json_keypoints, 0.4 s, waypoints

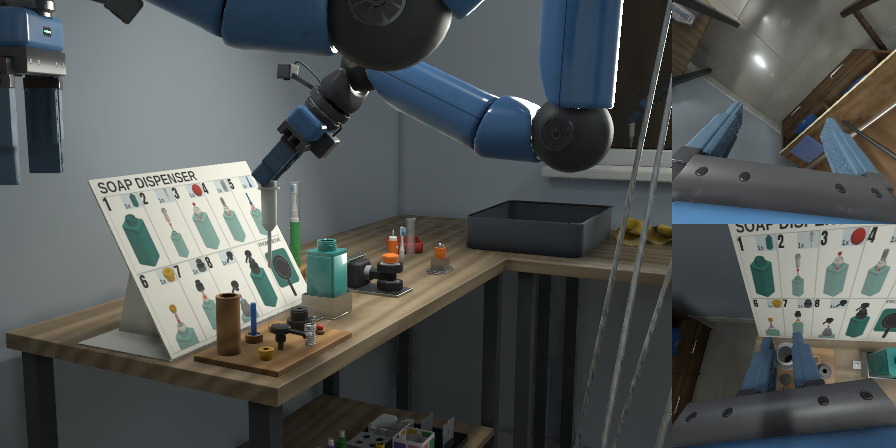R 469 -449 273, 67 -20 -72, -29 -96 -1, 22. L 632 94 333, 0 0 -100, 0 100 0, 94. Base. Camera 383 767 386, -2 -99 -15, -100 2 0
{"right": {"points": [388.7, -425.8, 359.7, 474.6, -429.1, 273.4, 462.5, -469.5, 273.2]}, "left": {"points": [631.7, 93.7, 453.4, 631.7, 150.7, 333.4, 631.7, 36.7, 333.4]}, "base": [0.0, 0.0, 0.000]}

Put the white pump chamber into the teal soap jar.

{"right": {"points": [272.9, -516.3, 380.4, 355.4, -538.7, 294.0, 336.8, -572.9, 293.9]}, "left": {"points": [631.8, 93.8, 453.0, 631.8, 150.8, 333.0, 631.8, 36.8, 333.0]}, "base": [0.0, 0.1, 0.000]}
